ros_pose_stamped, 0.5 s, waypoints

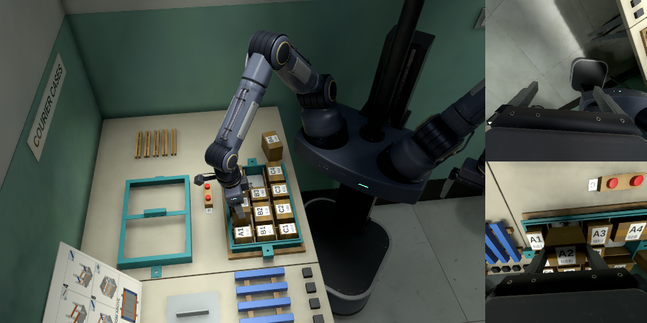R 495 -222 130, -14 16 -98, -77 -64 0, 72. L 289 333 311, 0 0 -100, 0 -100 0, 110. Base. Camera 1108 196 1135, -56 -37 -74, -55 84 0
right_pose: {position: {x: 0.4952, y: -0.2215, z: 0.1296}, orientation: {x: -0.900, y: 0.422, z: 0.098, w: 0.044}}
right_gripper: {position: 0.0717}
left_pose: {position: {x: 0.2885, y: 0.3328, z: 0.3106}, orientation: {x: -1.000, y: 0.000, z: 0.001, w: 0.000}}
left_gripper: {position: 0.1100}
base: {forward: 0.0000, left: 0.0000, turn_left: 0.000}

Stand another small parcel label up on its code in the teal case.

right_pose: {position: {x: 0.4944, y: -0.2215, z: 0.0891}, orientation: {x: -0.899, y: 0.425, z: 0.096, w: 0.048}}
right_gripper: {position: 0.0686}
left_pose: {position: {x: 0.2884, y: 0.3327, z: 0.3107}, orientation: {x: -1.000, y: 0.000, z: 0.000, w: 0.000}}
base: {forward: 0.0000, left: 0.0002, turn_left: 0.000}
